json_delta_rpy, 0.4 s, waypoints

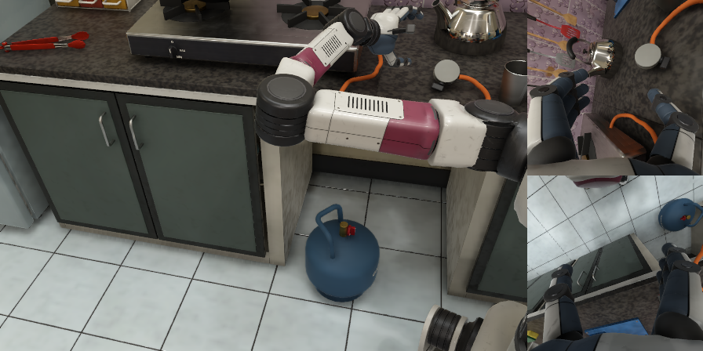R 455 69 932, 0 0 -100, 0 100 0, 126, tips 0 -75 145, 23 74 147, 0 74 147, -23 74 147. L 554 524 953, 88 -29 -38, -44 -23 -87, 89, tips 0 59 143, 23 -47 147, 0 -47 146, -23 -47 146. Camera -555 130 1527, 59 46 -66, 58 -81 -6

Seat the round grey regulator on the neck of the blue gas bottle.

{"right": {"position": {"x": 0.0, "y": 0.0, "z": 0.2}, "rotation": {"roll": 0.0, "pitch": 0.1, "yaw": 0.0}}, "left": {"position": {"x": 0.1, "y": 0.0, "z": 0.1}, "rotation": {"roll": 0.0, "pitch": -0.2, "yaw": -0.1}, "grip": 0.63, "thumb": {"thumb_x": 0.0, "thumb_y": -9.5, "thumb_z": 1.5}, "index": {"index_x": 0.0, "index_y": -0.4, "index_z": 0.0}, "middle": {"middle_x": 0.0, "middle_y": 0.1, "middle_z": -0.4}, "ring": {"ring_x": 0.0, "ring_y": -0.3, "ring_z": -0.1}}}
